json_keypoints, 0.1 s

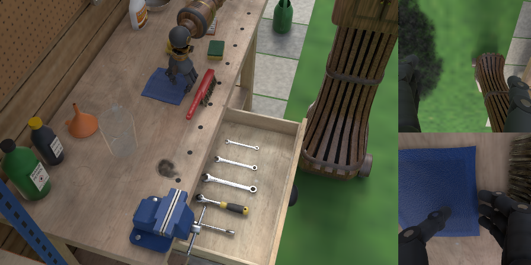R 449 -664 196, 0 -6 -100, 7 100 -6, 39, tips 0 -29 145, 23 28 147, 0 28 147, -23 28 147. L 435 370 454, 0 0 -100, 0 -100 0, 126, tips 0 76 145, 23 -74 147, 0 -74 147, -23 -74 147. Camera 1517 -175 1350, -58 -23 -78, -32 95 -5
{"right": {"points": [449.1, -655.9, 315.4, 446.6, -693.0, 197.5, 451.0, -634.1, 193.8], "thumb": [0.0, -29.1, 144.9], "index": [23.0, 28.1, 146.9], "middle": [0.0, 27.8, 146.9], "ring": [-23.0, 28.2, 147.1]}, "left": {"points": [434.7, 370.3, 574.2, 434.8, 297.2, 454.2, 434.6, 443.3, 454.2], "thumb": [0.0, 75.7, 144.9], "index": [23.0, -74.1, 146.5], "middle": [0.0, -74.1, 146.5], "ring": [-23.0, -74.1, 146.5]}}

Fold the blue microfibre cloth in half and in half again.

{"right": {"points": [449.7, -653.5, 305.8, 447.1, -687.9, 187.1, 451.6, -628.6, 184.8], "thumb": [0.0, -29.5, 145.0], "index": [23.0, 28.4, 146.7], "middle": [0.0, 28.3, 147.0], "ring": [-23.0, 27.8, 147.0]}, "left": {"points": [434.8, 370.2, 574.0, 434.8, 297.1, 454.0, 434.8, 443.2, 454.0]}}
